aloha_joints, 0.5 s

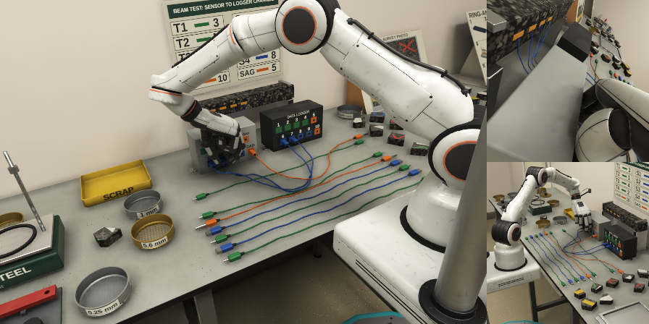R joints -35 48 69 -62 105 105, 633 249 47, 4 0 -100, -9 -100 0, 14, tips 19 50 176, 33 85 178, 8 85 178, -15 62 79, -32 59 72. Torso joints 468. Base. Camera -234 552 539, 80 -34 -49, -44 -90 -9
[-0.605, 0.845, 1.208, -1.080, 1.839, 1.841, 0.10, 0.019, 0.050, 0.176, 0.033, 0.085, 0.178, 0.008, 0.085, 0.178, -0.015, 0.062, 0.079, -0.032, 0.059, 0.072, 0.468, 0.000, 0.000, 0.000]

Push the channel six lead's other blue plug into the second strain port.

[-0.613, 0.833, 1.240, -1.068, 1.818, 1.868, 0.12, 0.022, 0.047, 0.177, 0.033, 0.084, 0.178, 0.009, 0.085, 0.177, -0.014, 0.057, 0.093, -0.030, 0.055, 0.084, 0.468, 0.000, 0.000, 0.000]
